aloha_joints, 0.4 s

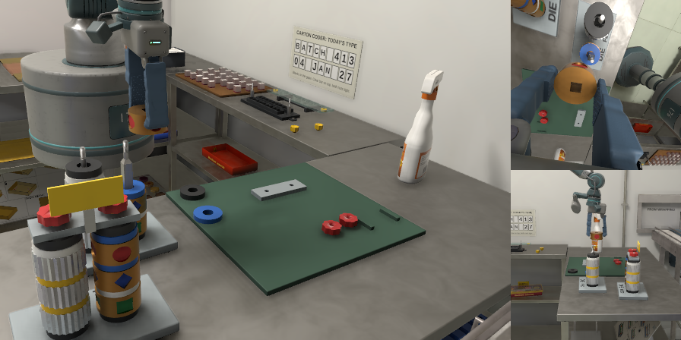R joints 32 38 86 0 62 -98, 531 -319 245, -9 5 -99, -91 40 10, 60. Torso joints 249. Camera 1083 -844 477, -48 78 -41, 83 55 7
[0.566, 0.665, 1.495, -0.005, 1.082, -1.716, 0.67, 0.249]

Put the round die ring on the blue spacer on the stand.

[0.618, 0.643, 1.554, -0.022, 1.044, -1.746, 0.49, 0.249]
